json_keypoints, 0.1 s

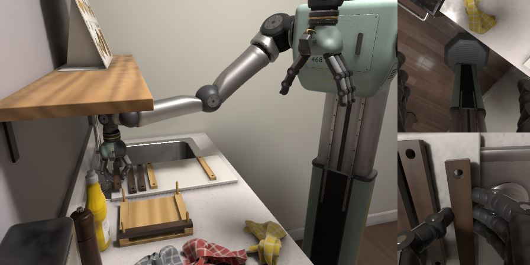R 612 -545 961, 0 0 -100, 89 -46 0, 18, tips 0 -19 144, 23 16 146, 0 16 147, -23 16 147. L 406 62 1327, 0 0 -100, 0 -100 0, 126, tips 0 76 145, 23 -74 147, 0 -74 147, -23 -74 147. Base. Camera 1057 343 1465, -66 -67 -33, -71 70 -1
{"right": {"points": [612.2, -545.2, 1081.2, 595.5, -536.2, 961.2, 629.1, -553.7, 961.2], "thumb": [0.0, -19.5, 144.0], "index": [23.0, 16.1, 146.1], "middle": [0.0, 16.1, 146.5], "ring": [-23.0, 16.1, 146.6]}, "left": {"points": [406.3, 62.1, 1446.9, 406.1, -10.7, 1326.8, 406.0, 135.4, 1327.1], "thumb": [0.0, 75.8, 144.9], "index": [23.0, -74.1, 146.5], "middle": [0.0, -74.1, 146.5], "ring": [-23.0, -74.1, 146.5]}, "base": [0.0, 0.0, 0.000]}

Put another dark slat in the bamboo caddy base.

{"right": {"points": [606.8, -539.3, 1092.5, 596.2, -534.2, 972.6, 617.4, -543.7, 972.5], "thumb": [0.0, 7.5, 131.1], "index": [23.0, 2.9, 140.7], "middle": [0.0, 1.0, 140.6], "ring": [-23.0, 1.0, 140.7]}, "left": {"points": [406.3, 62.2, 1446.9, 406.2, -10.7, 1326.8, 406.1, 135.4, 1327.0]}, "base": [-0.1, 0.2, 0.000]}
